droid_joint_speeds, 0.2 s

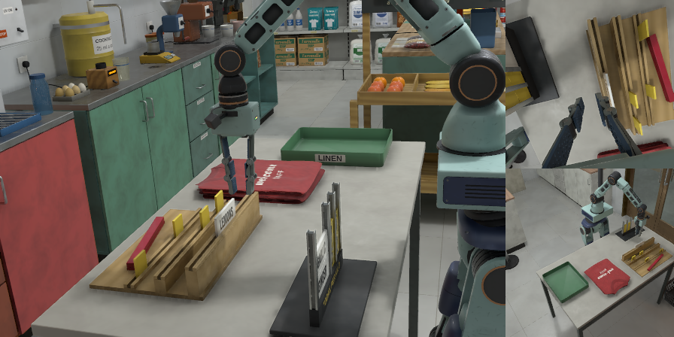R joints 0 34 15 100 -10 48 111, 522 105 1010, -1 1 -100, 100 -1 -1, 28. Torso joints 447. Base. Camera 90 1330 1498, 29 -90 -33, -96 -29 -7

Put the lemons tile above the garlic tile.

[0.06, 0.43, -0.09, -0.55, -0.03, 0.11, -0.19, 0.80, 0.000, 0.000, 0.000, 0.00]
